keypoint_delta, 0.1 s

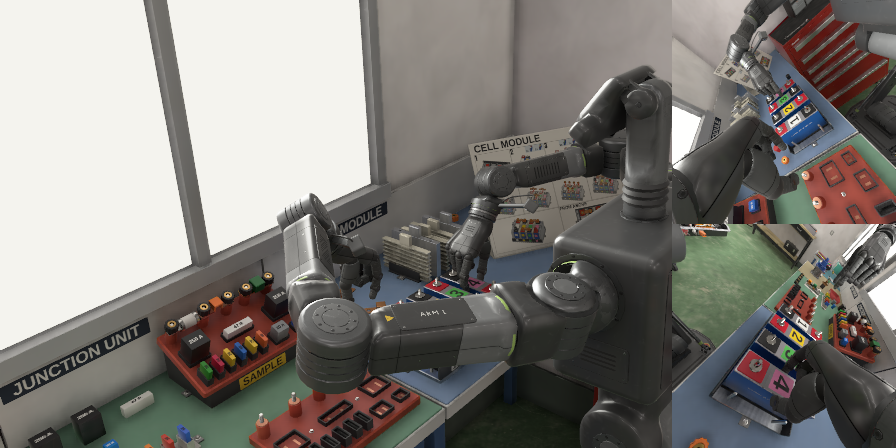R 234 775 1346, 1 100 -1, -71 0 -71, 20, tips 15 23 124, 16 71 125, 6 45 63, -10 43 56, -22 41 51. L -5 672 1137, 0 100 0, -71 0 -70, 24, tips 15 -19 124, 15 -74 126, 6 -43 74, -10 -40 66, -22 -39 59. Base. Camera 1724, -3 41 91, 100 8 0

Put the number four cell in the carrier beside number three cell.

R501501499504500504497500497t500499500i499502500r500500499l500500500 L500500500497500496503500503t500501500i500500500m500500500r500500500l500500500 B500500500
